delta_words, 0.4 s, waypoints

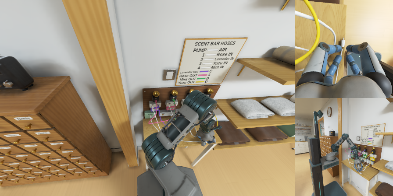R 452 764 369, 33 94 -1, -56 19 -80, 27, tips 0 -23 158, 23 0 158, 0 23 158, -23 0 157. Base. Camera 810, 0 66 75, 100 0 0

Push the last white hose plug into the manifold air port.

R right 5 down 11 away 4 cw 5 tipleft 3 open 1t500500500i499500499m500500499r500500500 B500500500
